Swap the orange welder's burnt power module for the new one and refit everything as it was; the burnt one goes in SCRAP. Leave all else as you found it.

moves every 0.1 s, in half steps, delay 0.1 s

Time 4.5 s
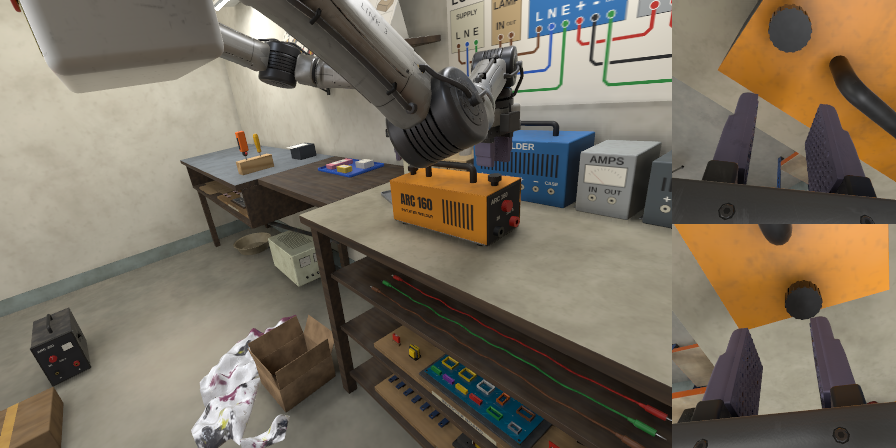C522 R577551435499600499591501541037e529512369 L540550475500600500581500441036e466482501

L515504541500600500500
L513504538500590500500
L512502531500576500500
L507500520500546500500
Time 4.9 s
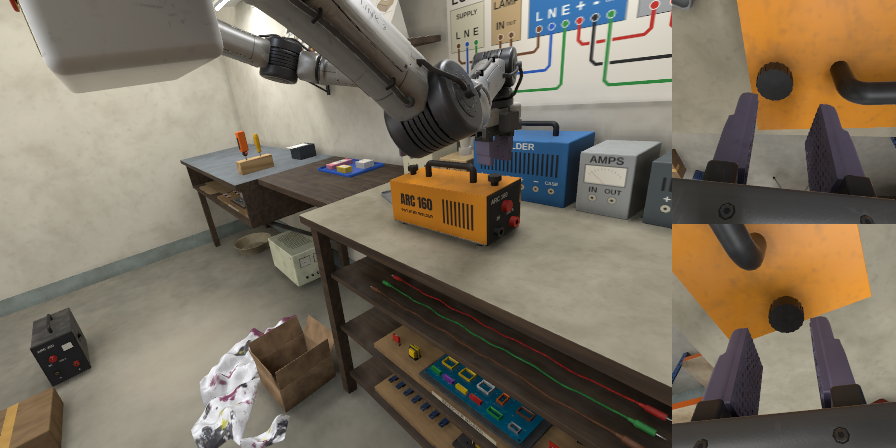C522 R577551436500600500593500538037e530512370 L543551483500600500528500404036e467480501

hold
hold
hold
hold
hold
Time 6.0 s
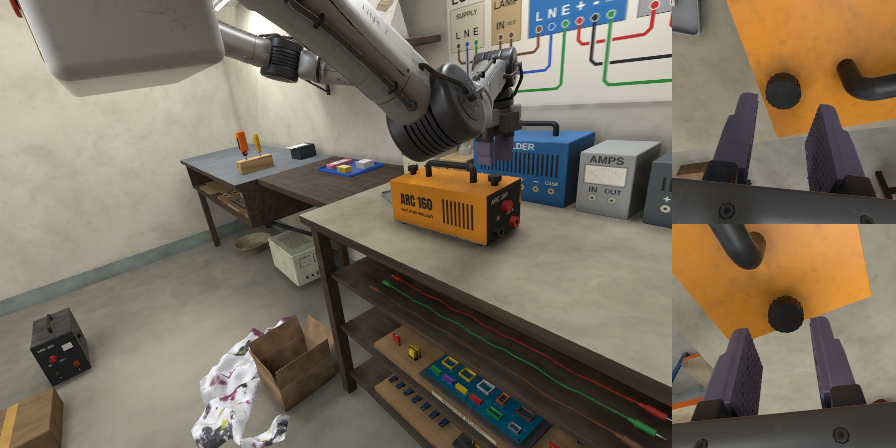C522 R577551436500600500593500538037e530514370 L543551484500600500521500402036e467480502

Re506520501 Le499510508
Re506522501 Le497514510
Re506524501 Le497516510
Re507526502 Le497516510
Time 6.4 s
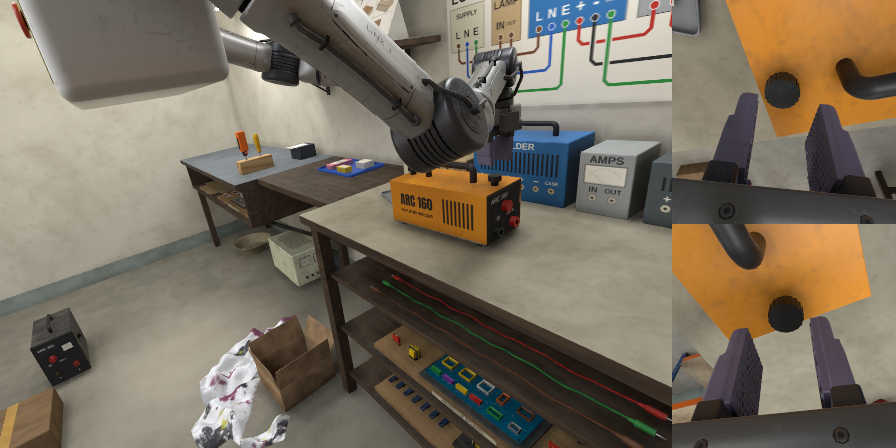C522 R577551436500600500592500538037e531518370 L543551483500600500521500402036e467483504

Re507528502 Le498516511
Re510530503 Le498518511
Re510532503 Le498520511
Re509532506 Le497522510
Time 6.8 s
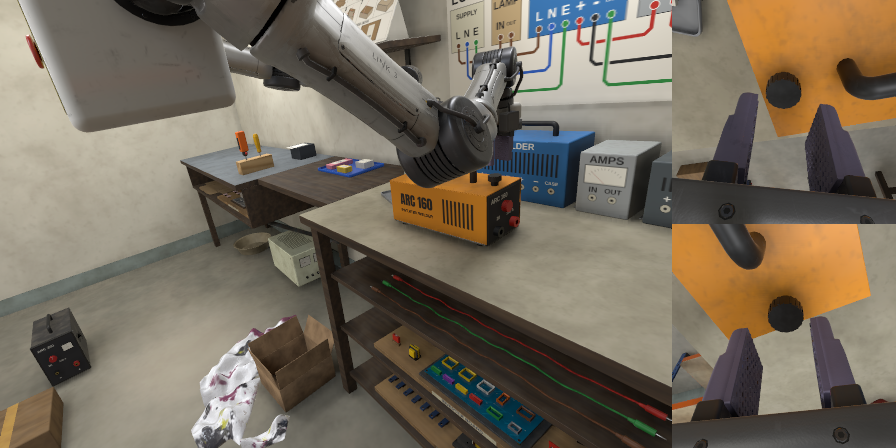C522 R578551436500600500593500538037e533525370 L543551483500600500521500402036e467487506

R500498500e509530506 Le497522510
Re509530506 Le497520510
Re512528503 Le499520508
Re525518494 Le498522507
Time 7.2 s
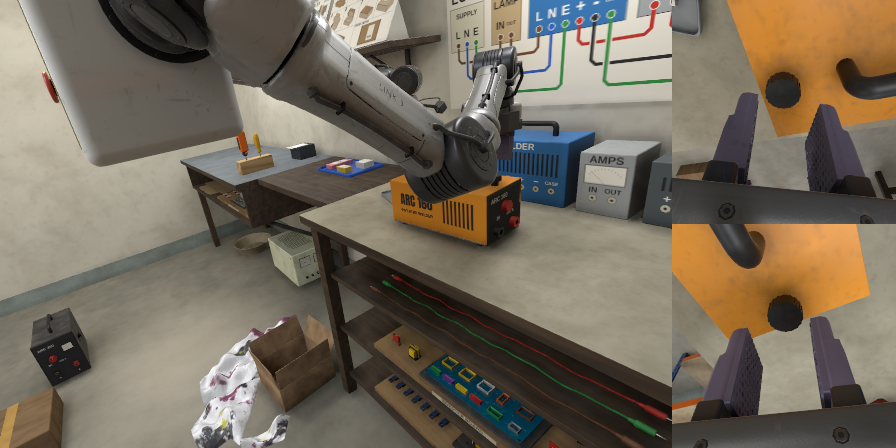C522 R577551436500600500592500538037e535531371 L543551484500600500521500402036e466491508

Re539508482 Le498522507
Re542504479 Le499522506
Re539504482 Le499520506
Re534504485 Le499522506
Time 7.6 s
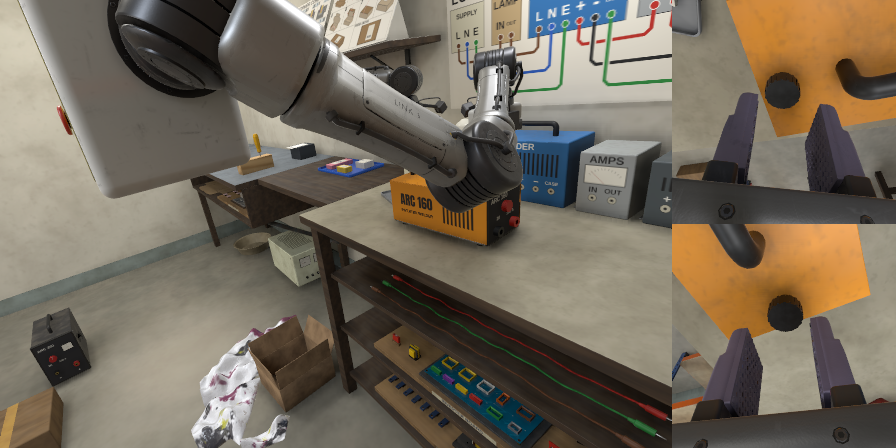C522 R578551436500600500592500538037e543533367 L543551483500600500521500402036e466496509

Re531504488 Le499522506
Re527504490 Le499522506
Re524506492 Le498520504
Re521508495 Le500520503
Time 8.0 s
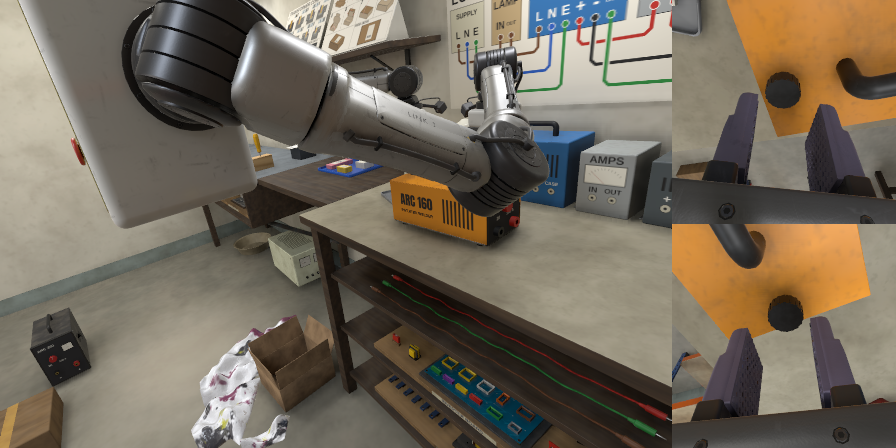C522 R578551436500600500592500538037e549534365 L543551484500600500521500402036e466500510

Re518506497 Le500520503
Re515504497 Le500516503
R501502502e512502496 L500500500e500512503
Re510502497 L500502500e500512500
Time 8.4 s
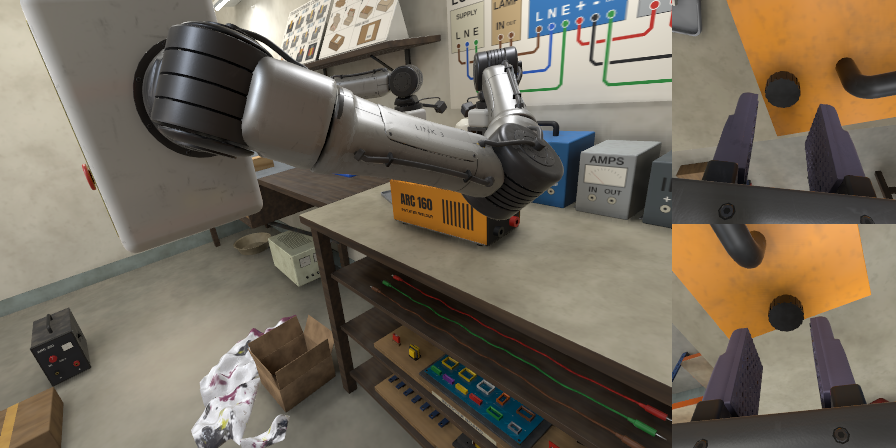C522 R578551436500600500592500538037e552535364 L543551484500600500521500402036e466504510

R500502500e508504497 Le500510500
Re506502498
L500502500
L500502500
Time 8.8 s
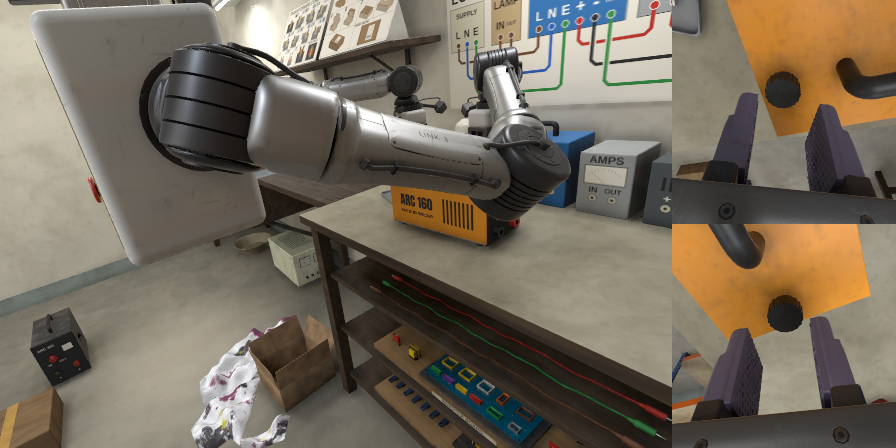C522 R578551436500600500593500538037e554535364 L543551484500600500521500402036e466505510

hold
hold
Re505494494
Re515474484
Re522458476
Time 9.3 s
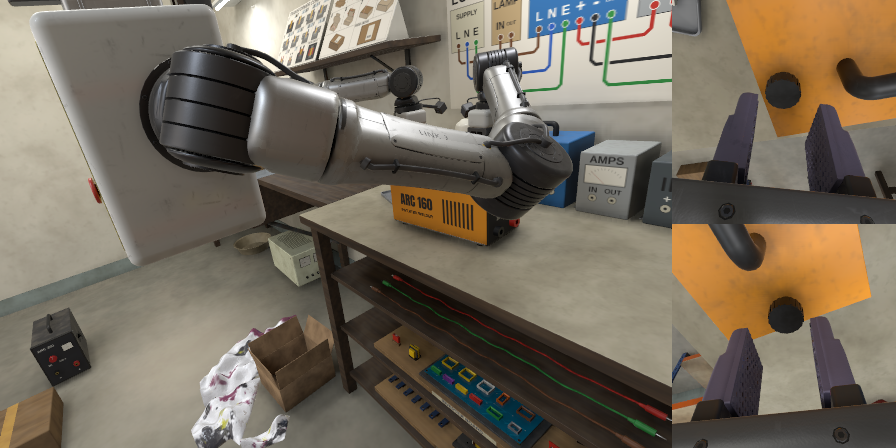C522 R577551436500600500592500538037e555533363 L543551484500600500521500402036e466505510

Re524450475
Re522448479
Re519446481
Re517444485
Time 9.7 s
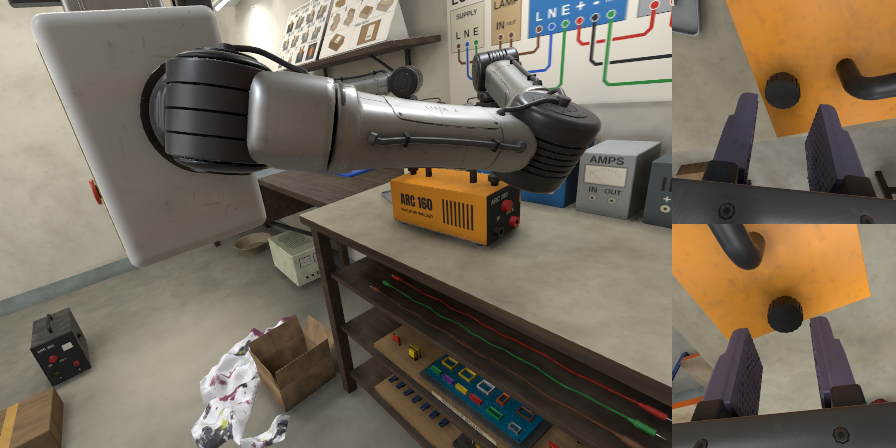C522 R577551436500600500592500538037e560522358 L543551484500600500521500402036e466505510

Re515444489
R500500500e512442489
Re508444491
Re506444495
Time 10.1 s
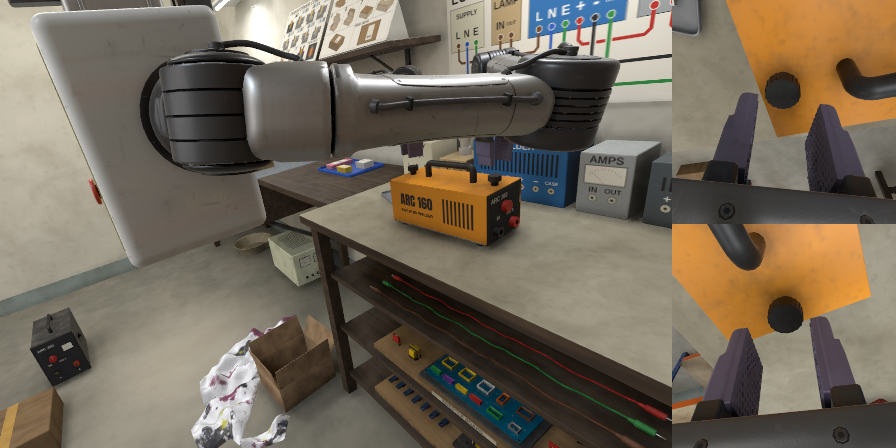C522 R578551436500600500592500538037e562513356 L543551484500600500521500402036e466506510

hold
hold
hold
R500518500 L500518500
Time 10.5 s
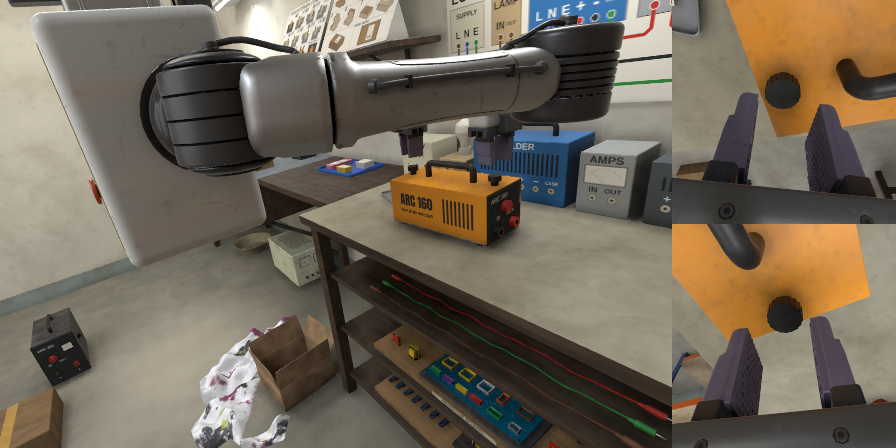C522 R578551436500600500593500538037e563506356 L543551484500600500521500402036e466505510

R501536502 L501536502
R500544500 L498544501
R498538501e498514501 L498538501
R500534500e499508498 L500534500
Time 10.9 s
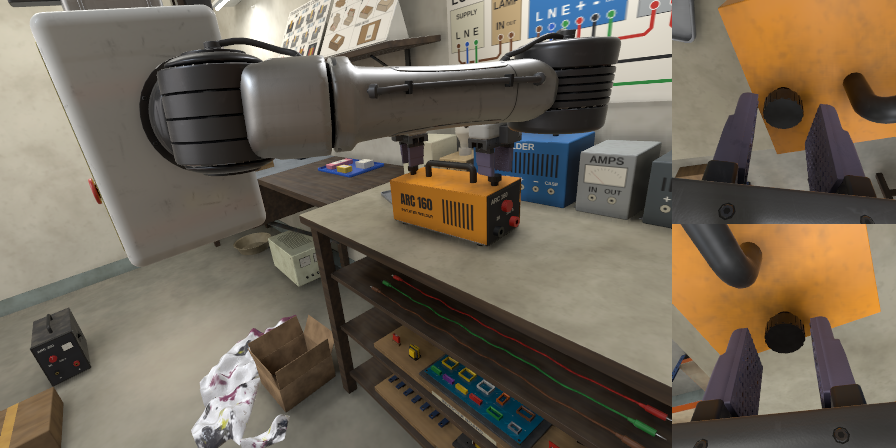C522 R577559436500600500592500538037e562510356 L543559484500600500521500402036e466510510

R501528502501500502464 L502528499499500498464
R500518500 L500516500
L498506501
R500500500
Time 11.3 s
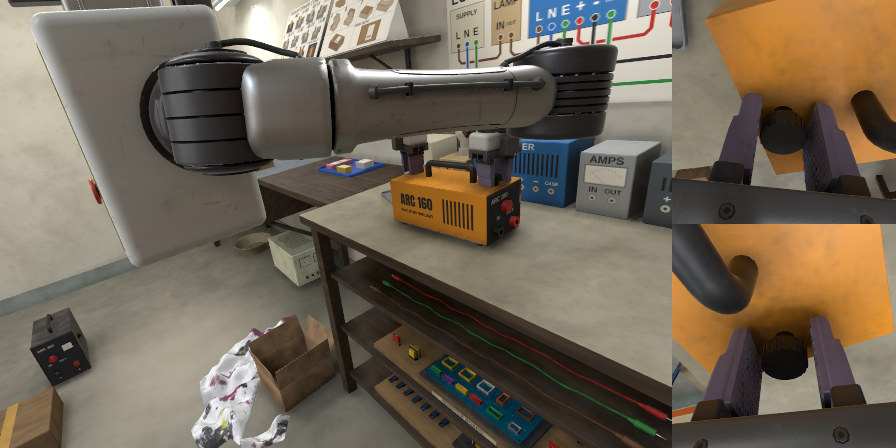C522 R577563436499600500592501538037e562511356 L543563484500600499521499402026e465512510

hold
hold
hold
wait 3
R499500498500452500500 L500500500500452500500
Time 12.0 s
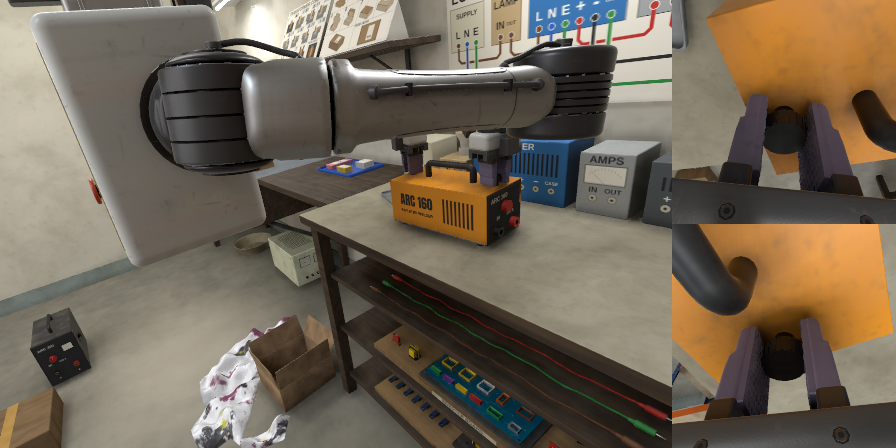C522 R578563436499600500593500538025e562511356 L543563484500600499521499402025e465512510

R499500498500404500500 L500500500500404500500
R499500498500382500500 L500500500500384500500e500502500
R499500498502382499500 L500500500500384500500
R499500498502382499500e502492499 L500500500500382500500
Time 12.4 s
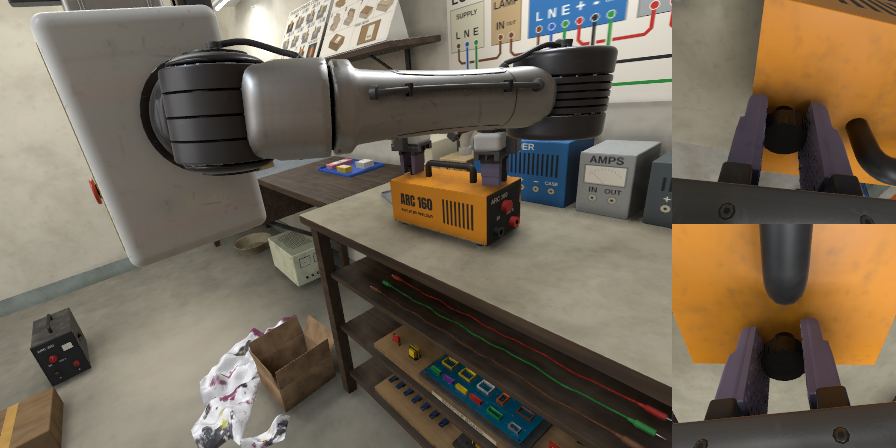C522 R578563436499600500551500586025e562511356 L543563484500600500576499435025e465513510

R499500498502382499500 L500500500500382500500
R499500498502380499500 L502500499498382501500
R499500498502380499500e502494499 L502500499498382501500e503504498
R499500498502382499500 L500500500498382501500
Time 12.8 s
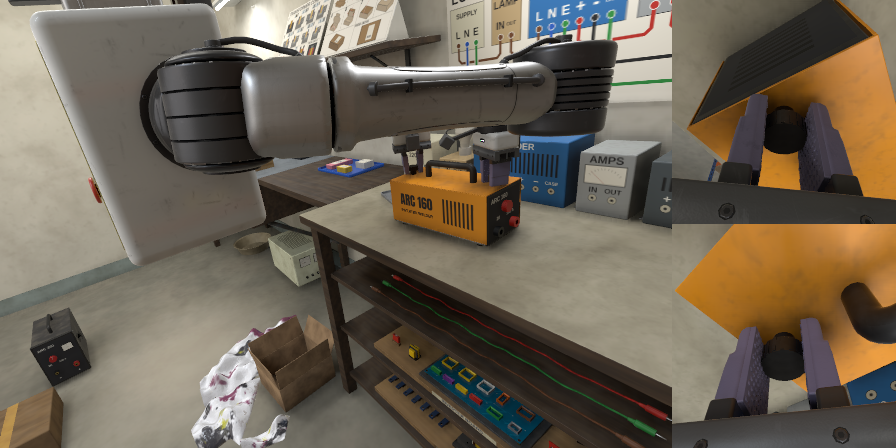C522 R578563436500600500478500598025e562510356 L543563484500600500600500505025e465514510

R500500500500382500500 L500500500498382501500
R500500500500380500500 L500500500498382501500
R500500500501380502500e500492497 L500500500498382501500
R500500500500382500500 L500500500498382501500
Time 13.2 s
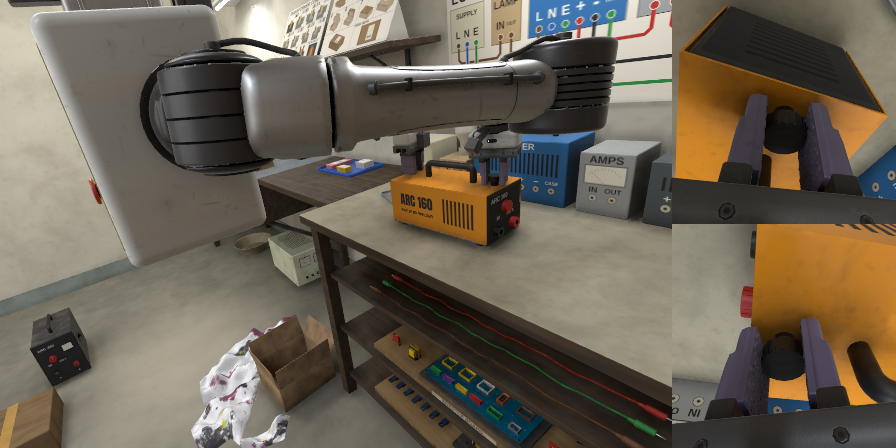C522 R578563436500600500407500537025e562509356 L543563484500600500553500585025e466516509

R500500500500382500500 L500500500499382498500e500504500
R500500500501382502500 L500500500499382498500
R500500500500382500500 L500500500499382498500
R500500500500384500500e500496500 L500500500499382498500
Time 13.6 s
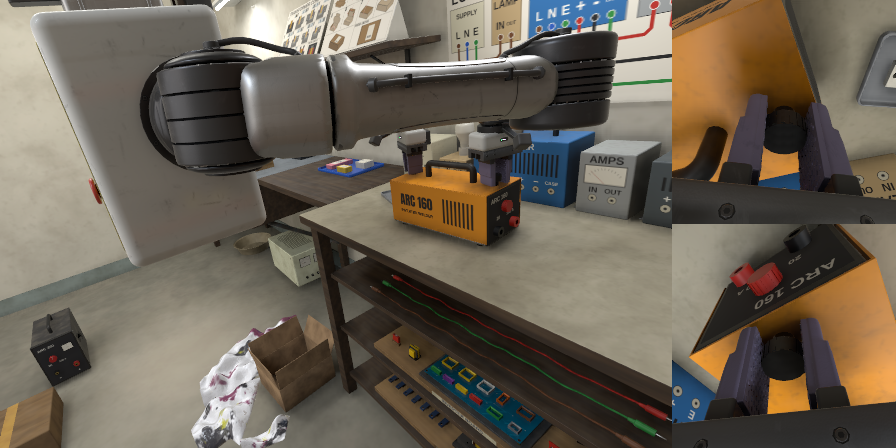C522 R578563436500600500411500454025e562509356 L543563484500600500470500595025e465518509

R500500500500382500500 L500500500499382498500
R500500500500382500500 L500500500499382498500e497510500
R498500501500382500500 L500500500499384498500
R498500501500382500500e500494500 L500500500499384498500
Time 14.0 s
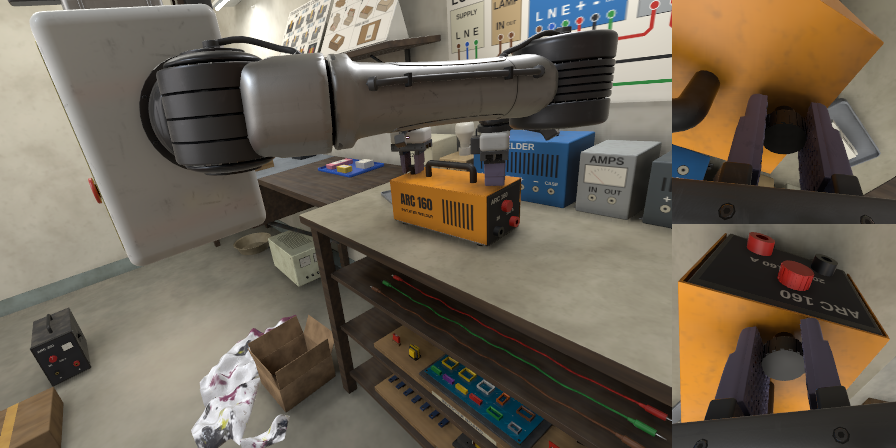C522 R578563436500600500477500403025e562508356 L543563484500600500408500540025e465521508

R498500501500382500500 L500500500499382498500
R498500501500384500500 L500500500499382498500e497510500
R498500501500390500511 L500500500499390498511
R498500501500430500500 L500500500499430498500
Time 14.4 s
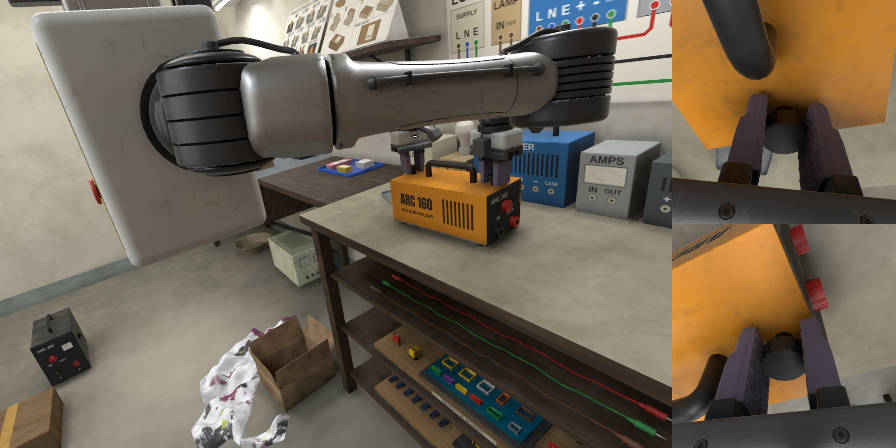C522 R578563436500600500549500413025e562508356 L543563484500600500406500466025e465523508

R499500498500474500500
R500500500500496500500 L500500500502496499500
hold
R500500500
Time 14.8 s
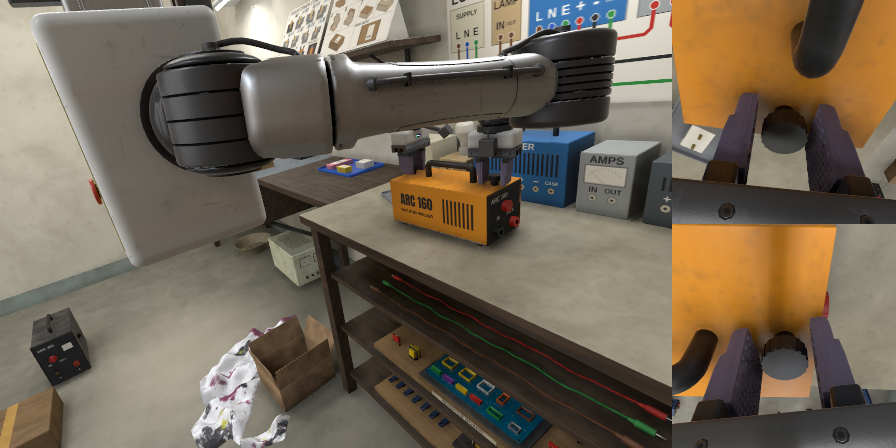C522 R578563436500600500574500432036e562508356 L543563484500600500421500439036e465524508

R500500500500508500500 L500500500500508500500
R500500500500548500500e500496500 L500500500500548500500
R500498500500590500500 L500500500500592500500
R500498500500612500500 L500500500500614500500
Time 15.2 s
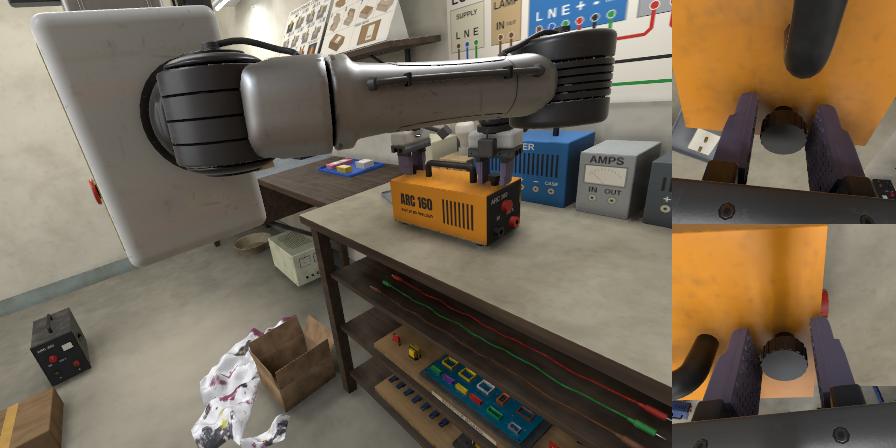C522 R578563436500600500556500417036e562508356 L543563484500600500409500459036e465522508

R499500498500618500500e501500502 L500500500498616501500
R499502498500618500500 L500500500498616501500
R500500500500618500500 L500500500500618500500
R500500500500618500500e500500500 L500500500500618500500e501484504
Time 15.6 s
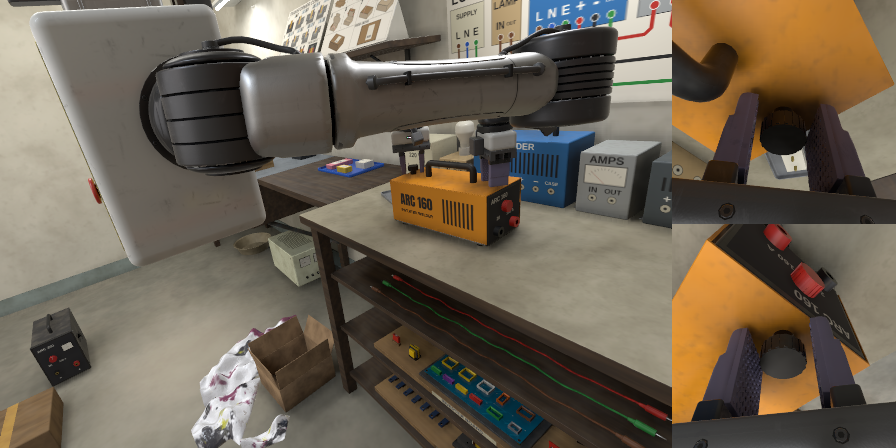C522 R578563436500600500475500403036e562508356 L543563484500600500409500541036e465521508

R500500500498618501500 L500500500500618500500
R500500500498616501500 L501498502500616500500
R500500500500616500500e500500500 L500498500500618500500
R500500500500618500500 L500500500500618500500
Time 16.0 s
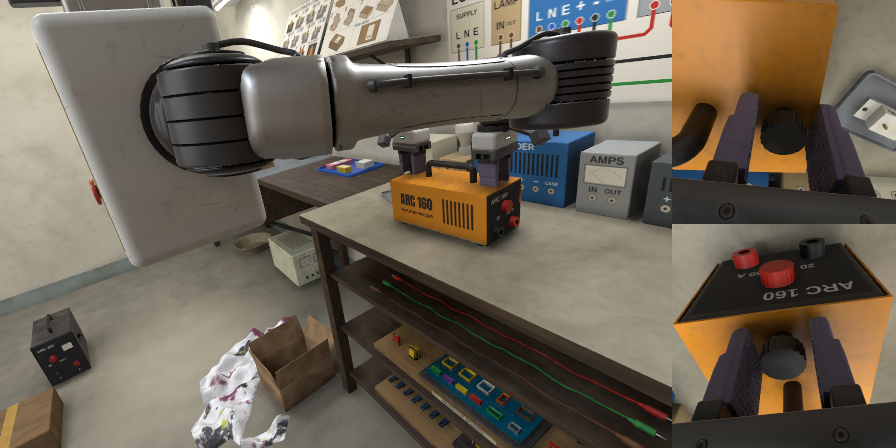C522 R578563436500600500410500456036e562508356 L543563484500600500472500596036e465518509

R500500500500618500500 L500500500500618500500e500486503
R500500500500618500500 L500500500500616500500
R500500500500618500500 L500500500500616500500
R500500500500618500500e500502500 L500502500500618500500
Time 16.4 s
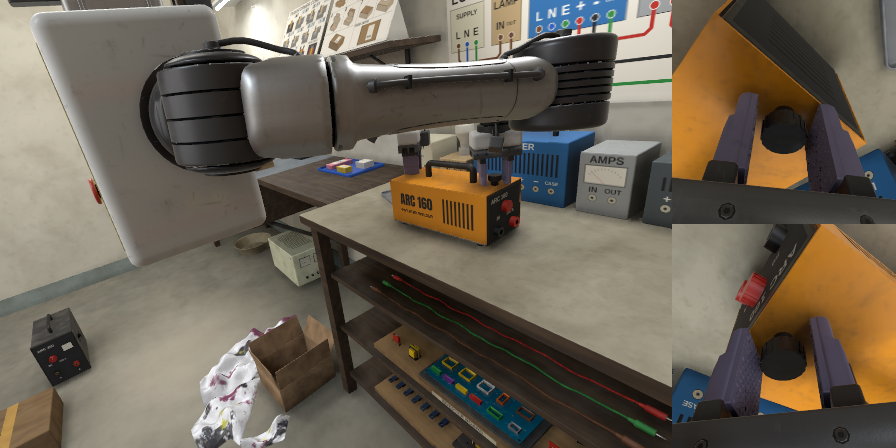C522 R578563436500600500408500539036e562510356 L543562484500600500554500584036e465516509

R500500500500618500500 L500500500500618500500
R500500500500618500500e500498500 L500498500500618500500e500486503
R500500500500618500500 L500500500500618500500
R500500500500618500500 L500500500500618500500
